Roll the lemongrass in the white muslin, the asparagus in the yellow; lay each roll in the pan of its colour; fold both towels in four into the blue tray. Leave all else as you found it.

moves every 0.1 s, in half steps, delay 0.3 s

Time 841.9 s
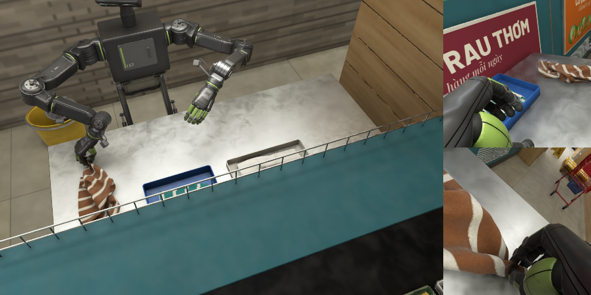C550 R346821504499600499408498460000t516545621i521560624m504558625r487556622l473558610e302750540 L458771523449586491526525593041t515481624i521425626m504425625r488424622l472423609e515763615

hold
Ri500485495
R499500502t503521490 Lt500503500i500497500m500497500r500497500l500497500
R500492500500496500500t503521489 L498498504501502503500
R504480497500494500500t502522489l499499500 L497496505503502504500
R505468496500494500500i498485494r500499500 L497496510503502504500
R505460496499492502500 L496494512503504504500
R505456496499492502500 L498496512503504504500
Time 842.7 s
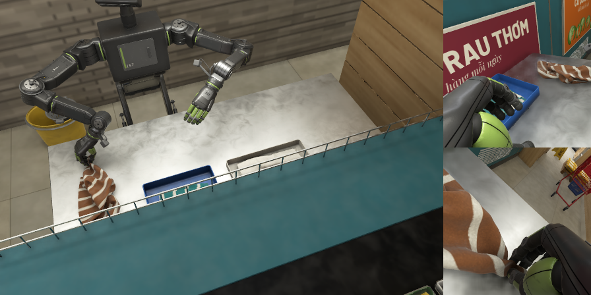C550 R346820504498600499409498458000t517545622i522559625m504558625r487555622l473557610e302750540 L458771523448585492527524593046t515483624i521423626m504423625r488422622l472420610e515763615

R505452494499490502500 L497496510502504505500
R507450495499488502500e501472503 L497496510503504506500
R509446496498486504500e504454505 L497496510504502505500
R509444496495482504500e506454505 L497496510503502504500
R510440498495480506500 L497498510503504504500
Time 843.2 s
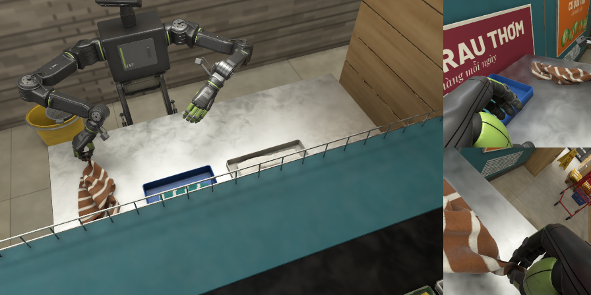C550 R347809502497600499413497451000t516545622i521560625m504558625r487554622l472556610e301745541 L457770525445583496529523593047t515484624i521422626m504422625r488422622l472420609e515763616

R510436498494478508500 L497496510503504504500
R512436499494476508500 L495496509503502504500
R512434499494474508500 L498496508503502504500
R512434499492474507500e497464514 L497496510503504504500
R512436499492474507500e499454520 L497496510503504504500
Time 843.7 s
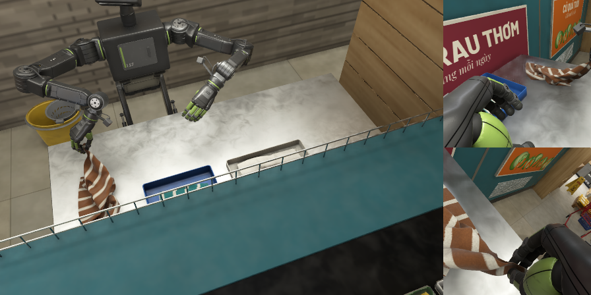C550 R350793501492600494423490437000t516545622i521560625m504558625r487554622l472556610e301735543 L456770527442581500530522593047t515484624i521422626m504422625r488422622l472420609e516763616

R512436499492476507500e497460519 L496496507503502504500
R512434499490476506500e493472517 L496496507503502504500
R510436498490476506500 L496496507503502504500
R509438500490474506500m501492496 L495498509503502504500
R509436500491474504500 L497496510503502504500
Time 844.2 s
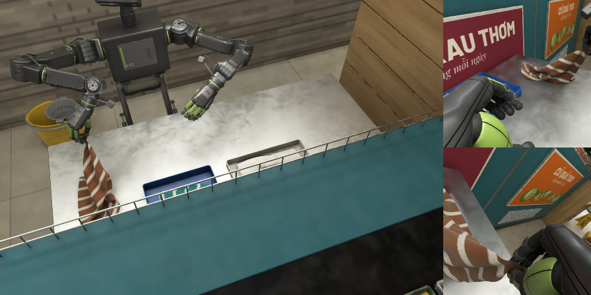C550 R353776500488598484441480422000t516545622i521560625m504558625r487554622l472556610e300726547 L455769529439579504532520593047t515484624i521422626m504422625r488422622l472420609e516764617

R511434501489474503500 L497496510503502504500
R511434501489476503500 L498496508503504504500
R511434501489476503500 L496498507503504504500
R511436501489476503500 L495496509503502504500
R514436503489474503500 L494496511504502505500
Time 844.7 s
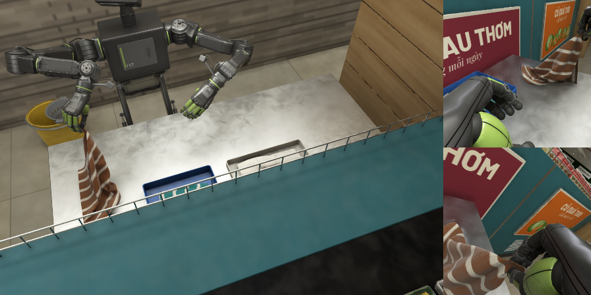C550 R356759499489595472463470412000t517546621i521560625m505558625r487554622l472556610e296721552 L455768531436577507533519592047t515484624i521422626m504422625r488422622l472420609e516765617

R515438506487474502500e488488519 L496496512503504506500
R517438507487476502500e488488519 L495496509502504505500
R522438509488476501500e493496510 L495496509503504504500
R526440511487476500500 L495496509504502505500
R527444514487476500500 L495496509504502505500
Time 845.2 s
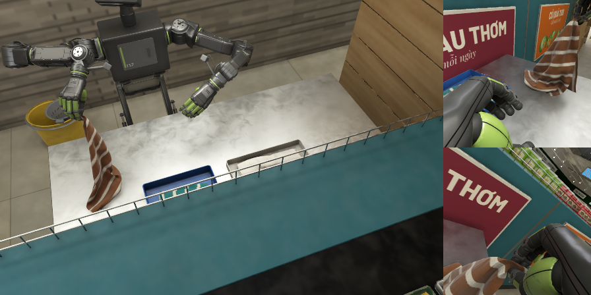C550 R360740499494591459487459410000t517546621i521560625m505558625r487554622l472556610e292717558 L453768534433573512536518592047t515484624i521422626m504422625r488422622l472420609e516766617

R527444517487476500500 L495498509503504504500e496514498
R529444517488476498500 L497498510503504504500e496514498
R531446518488478498500 L497498510503502504500e498506499
R533448519488478498500 L495496509503502504500
R535450520488478498500 L496496507503502504500
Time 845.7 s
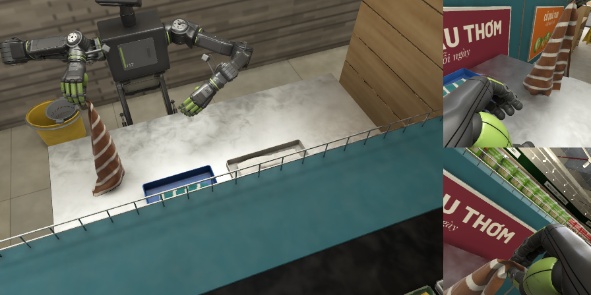C550 R368725502504586449506449414000t517546621i521560625m505558625r487554622l472556610e291716560 L452767536431570516538516591047t515484624i521422626m504422625r488422622l472420609e515768617

R535448520487478495500 L496498507503502504500
R533448519487478495500 L496498507503502504500
R532448521487476495500 L496496507503502504500
R532448521487476495500 L496496507503502504500
R533448519489478494500 L495498506501502503500
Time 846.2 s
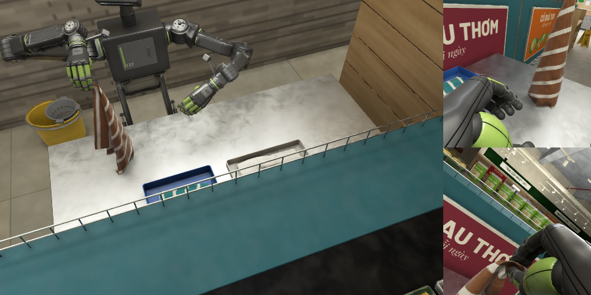C550 R377713506516580442520440423000t517546621i521561625m505558625r487554622l472556610e292714561 L452767537429568519539515591047t515484624i521422626m504422625r488422622l472420609e515768617

R533450519489478494500 L495498506501502503500
R531452518488480494500 L496498507503502504500
R527456517489482494500 L496498507503502504500
R522460514491484495500 L497496505502502501500
R517470511494486495500 L498496504502502501500
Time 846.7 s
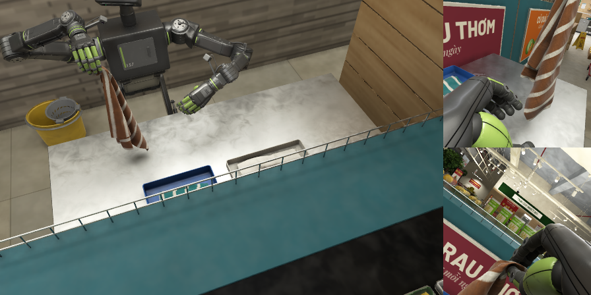C550 R387699510531572438533431436000t518547621i521561625m505558625r487554622l472556610e293713561 L451767538427565521540515591047t515484624i521422626m504422625r488422622l472420609e515769617

R511480508496490495500e501498503 L498498504
hold
hold
hold
hold
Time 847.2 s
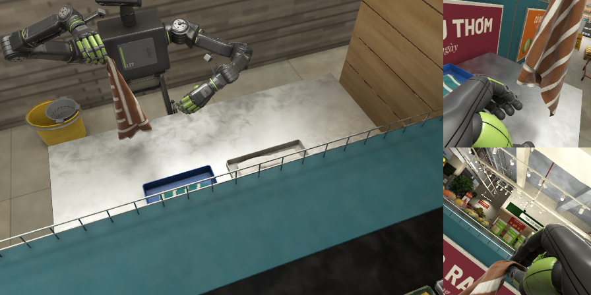C550 R392691513542567438537426444000t518547621i521561625m505558625r487554622l472556610e294712561 L450767539427564524541514590047t515484624i521422626m504422625r488422622l472420609e515769617

hold
hold
hold
hold
hold
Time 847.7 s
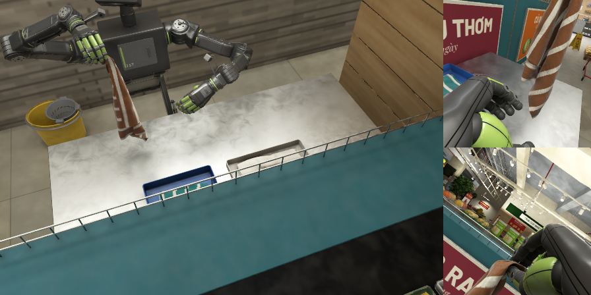C550 R392691513542567438537426444000t518547621i521561625m505558625r487554622l472556610e294712561 L450767539427564524541514590047t515484624i521422626m504422625r488422622l472420609e515769617

hold
hold
hold
hold
hold
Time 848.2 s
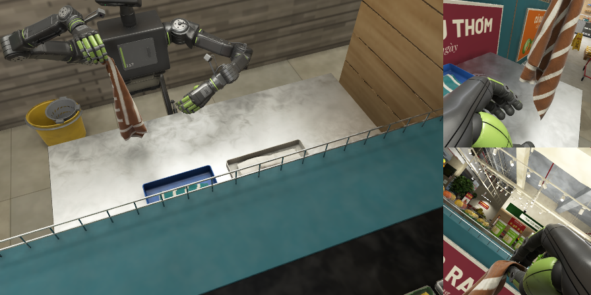C550 R392691513542567438537426444000t518547621i521561625m505558625r487554622l472556610e294712561 L450767539427564524541514590047t515484624i521422626m504422625r488422622l472420609e515769617

hold
hold
hold
hold
hold
